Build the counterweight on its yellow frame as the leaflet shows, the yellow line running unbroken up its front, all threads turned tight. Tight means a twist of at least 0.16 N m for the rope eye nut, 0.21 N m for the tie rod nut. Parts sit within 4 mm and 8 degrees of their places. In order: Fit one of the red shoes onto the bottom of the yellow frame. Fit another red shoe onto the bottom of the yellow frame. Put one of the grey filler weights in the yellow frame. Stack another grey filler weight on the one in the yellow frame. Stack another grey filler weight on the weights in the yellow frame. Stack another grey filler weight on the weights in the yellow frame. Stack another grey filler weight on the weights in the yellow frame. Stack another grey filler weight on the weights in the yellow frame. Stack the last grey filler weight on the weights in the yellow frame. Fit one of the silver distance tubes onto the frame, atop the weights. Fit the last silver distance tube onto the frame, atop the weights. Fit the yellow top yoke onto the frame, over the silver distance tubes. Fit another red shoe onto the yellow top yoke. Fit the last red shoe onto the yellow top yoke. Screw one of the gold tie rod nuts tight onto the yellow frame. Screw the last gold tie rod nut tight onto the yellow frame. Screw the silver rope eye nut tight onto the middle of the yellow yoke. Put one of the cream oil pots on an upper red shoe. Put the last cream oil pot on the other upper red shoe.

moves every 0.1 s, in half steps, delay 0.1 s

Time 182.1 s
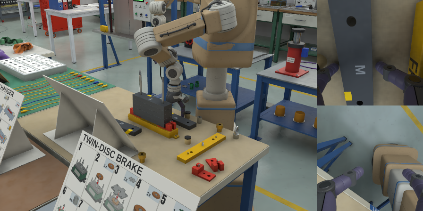C524 R497642730500600500600500494064t500481646i500562647e523544767 L514674601500600500429500430058t500515646i500441647e489574565

Lt500496500i500505500
Lt500496500i500505500
Lt500496500i500505500
Lt500501500i500505500
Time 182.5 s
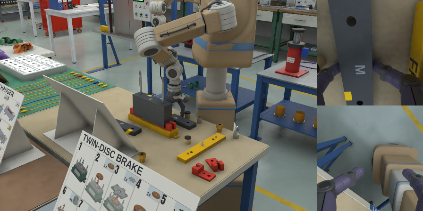C524 R497642730500600500600500494064t500481646i500562647e523544767 L514674601500600500429500430047t500511646i500448646e489574565

Lt500496498i500508500
Lt500485493i500527499
Lt500475486i500543493
Lt500472483i500549490
Lt500472483i500549489
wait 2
L500480498
L500462498
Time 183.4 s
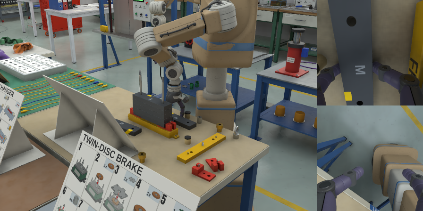C524 R497642730500600500600500494064t500481646i500562647e523544767 L514674601500600500429500430043t500509645i500449646e489574565

L500432502
L499396504
L492382507
L486382507
